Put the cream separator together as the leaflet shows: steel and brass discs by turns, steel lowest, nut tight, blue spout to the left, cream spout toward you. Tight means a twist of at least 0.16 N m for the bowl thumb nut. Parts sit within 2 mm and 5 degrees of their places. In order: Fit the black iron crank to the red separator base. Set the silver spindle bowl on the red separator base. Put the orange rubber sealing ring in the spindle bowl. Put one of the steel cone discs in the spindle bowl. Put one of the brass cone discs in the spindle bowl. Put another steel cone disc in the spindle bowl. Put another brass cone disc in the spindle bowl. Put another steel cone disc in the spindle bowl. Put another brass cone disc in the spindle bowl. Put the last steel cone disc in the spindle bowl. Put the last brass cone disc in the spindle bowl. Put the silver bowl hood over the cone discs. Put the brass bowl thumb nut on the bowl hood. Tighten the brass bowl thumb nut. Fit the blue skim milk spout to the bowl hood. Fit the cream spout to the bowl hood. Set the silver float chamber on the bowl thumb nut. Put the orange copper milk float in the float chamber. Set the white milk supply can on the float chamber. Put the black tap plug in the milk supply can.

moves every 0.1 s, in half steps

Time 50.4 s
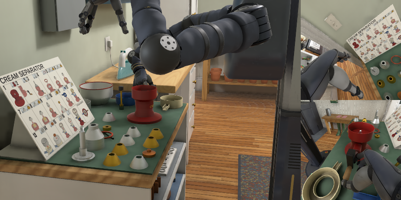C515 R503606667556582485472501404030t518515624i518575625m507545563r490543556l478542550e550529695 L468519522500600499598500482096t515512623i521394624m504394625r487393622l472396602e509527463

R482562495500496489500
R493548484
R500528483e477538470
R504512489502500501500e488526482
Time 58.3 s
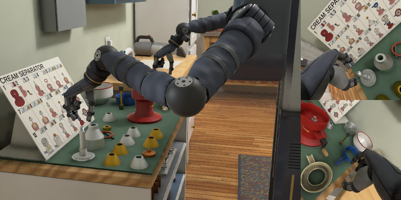C515 R514584688500600501403500478037t515511625i515583626m507543574r490540566l479539560e617518705 L446587528500600500593500462033t515477624i524429625m506429625r490460566l479461560e523551458

hold
L503512499
L501524498
L501544498
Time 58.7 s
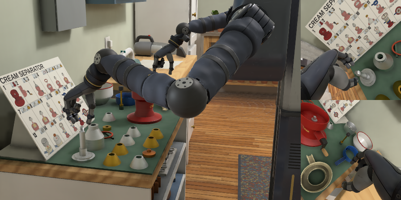C515 R514584688500600501403500478037t515511625i515583626m507543574r490540566l479539560e617518705 L446590527500600500593500462033t515477624i524429625m506429625r490460566l479461560e524552458

L503558499e499516513
L502556501500502500500
L502544501
L502532501500500500500
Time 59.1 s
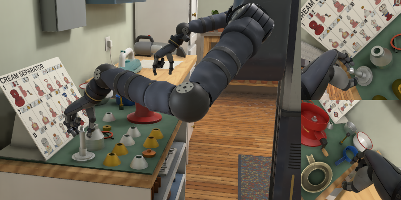C515 R514584688500600501403500478037t515511625i515583626m507543574r490540566l479539560e616518705 L446600528500600500592500461033t515477624i524429625m506429625r490460566l479461560e525555458

L503524499
hold
L504504500
hold
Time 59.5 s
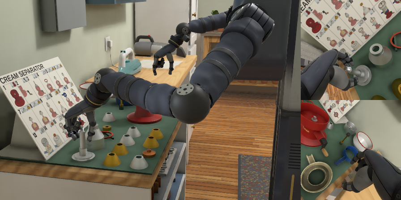C515 R514584688500600501403500478037t515511625i515583626m507543574r490540566l479539560e616518705 L446603527500600500592500462033t515477624i524429625m506429625r490460566l479461560e526556459

Lt500496500i500504500m500504500
hold
Li500504500m500504500
Lt500497500i500504500m500504500
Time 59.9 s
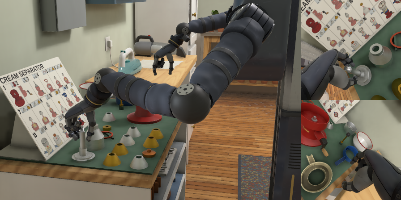C515 R514584688500600501403500478037t515511625i515583626m507543574r490540566l479539560e616518705 L446603527500600500592500462026t515474624i524433625m506433625r490460566l479461560e526556459

Lt500497500i500504500m500504500
Lt500497500i500504500m500504500
Lt500497500i500504500m500504500
Lt500497500i500504500m500504500
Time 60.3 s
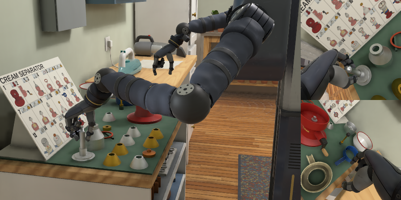C515 R514584688500600501403500478037t515511625i515583626m507543574r490540566l479539560e616518705 L446603527500600500592500462017t515470624i524438625m506438625r490460566l479461560e526556459

Lt500497500i500505500m500504500
Lt499497500i499500500m500504500
Lt499496500i500499499m500504500
Lm500504500
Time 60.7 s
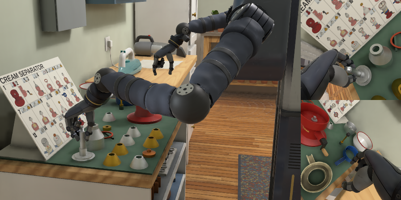C515 R514584688500600501403500478037t515511625i515583626m507543574r490540566l479539560e616518705 L446603527500600500592500462013t515467624i524438625m506442625r490460566l479461560e526556459

Lt500499500i500503500m500501500l500500499
Lt501494498i499505499m500503498r500500499l500500498
Lt501488496i499508498m500506496r500500497l501500497
Lt501489496m500506497
Lt501492498i499505499m500504498r500500497l501499497
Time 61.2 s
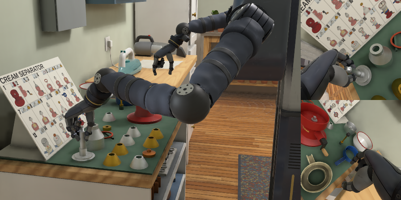C515 R514584688500600501403500478037t515511625i515583626m507543574r490540566l479539560e616518705 L446603527500600500592500462010t515466624i524440625m506443625r490460563l479461557e526556459

Lr500500497
Ll501500498
Lr500500497l500500498
hold
L502494501r500500497l500500498
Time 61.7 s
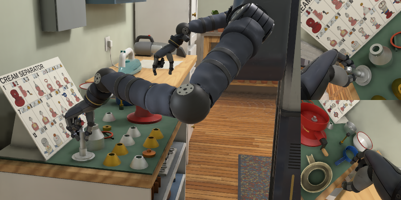C515 R514584688500600501403500478037t515511625i515583626m507543574r490540566l479539560e616518705 L446603527500600500592500462010t515466624i524439625m506442625r491460560l479460554e526556459

L502480501
L504456506r500499498l500499498
L508430514t501491497i499506498
L514412525t501489496m500505498
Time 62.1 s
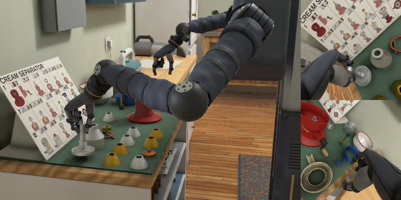C515 R514584688500600501403500478037t515511625i515583626m507543574r490540566l479539560e616518705 L446595529500600500592500462010t515466624i524439626m506442625r491460557l479459552e524554459

L520402538t501488496i499507498r499499499l500499499
L528408556
L538428575r499499499
L545452590r500498499
